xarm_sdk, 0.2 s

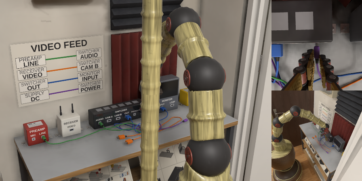R 701 34 831, 21 8 -97, 35 -94 0, 10. Camera -718 362 1498, 92 -18 -36, -19 -98 0
arm.set_servo_cartesian([700.8, 34.1, 831.4, 179.9, -13.0, 20.4])
arm.set_gripper_position(67)

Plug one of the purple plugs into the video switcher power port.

arm.set_servo_cartesian([708.2, 36.5, 832.1, 179.8, -13.5, 20.4])
arm.set_gripper_position(0)
